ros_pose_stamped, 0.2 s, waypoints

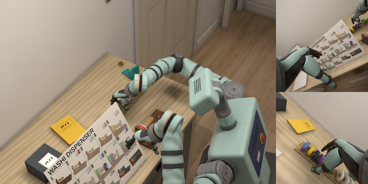R 636 -49 97, 2 12 -99, 97 -25 -1, 37, tips 12 6 104, 13 73 105, 5 37 62. L 404 300 317, 0 0 -100, -100 0 0, 81, tips 13 10 103, 18 -89 104, 3 -90 105. Base. Camera 92 1209 1533, 24 -67 -70, -95 -32 -1
right_pose: {position: {x: 0.6363, y: -0.0495, z: 0.0971}, orientation: {x: -0.789, y: -0.611, z: -0.044, w: 0.040}}
right_gripper: {position: 0.0369}
right_thumb: {thumb_x: 0.0125, thumb_y: 0.0055, thumb_z: 0.1043}
right_index: {index_x: 0.0128, index_y: 0.0735, index_z: 0.1055}
right_middle: {middle_x: 0.0050, middle_y: 0.0366, middle_z: 0.0620}
left_pose: {position: {x: 0.4042, y: 0.2998, z: 0.3166}, orientation: {x: 0.707, y: -0.707, z: 0.001, w: 0.001}}
left_gripper: {position: 0.0806}
left_thumb: {thumb_x: 0.0127, thumb_y: 0.0104, thumb_z: 0.1033}
left_index: {index_x: 0.0178, index_y: -0.0891, index_z: 0.1043}
left_middle: {middle_x: 0.0034, middle_y: -0.0895, middle_z: 0.1052}
base: {forward: 0.0000, left: 0.0000, turn_left: 0.000}

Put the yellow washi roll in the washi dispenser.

right_pose: {position: {x: 0.6689, y: -0.0476, z: 0.0868}, orientation: {x: -0.788, y: -0.611, z: -0.057, w: 0.046}}
right_gripper: {position: 0.0368}
right_thumb: {thumb_x: 0.0125, thumb_y: 0.0058, thumb_z: 0.1043}
right_index: {index_x: 0.0130, index_y: 0.0735, index_z: 0.1054}
left_pose: {position: {x: 0.4045, y: 0.2996, z: 0.3165}, orientation: {x: 0.708, y: -0.707, z: 0.000, w: 0.001}}
base: {forward: 0.0000, left: -0.0001, turn_left: 0.000}
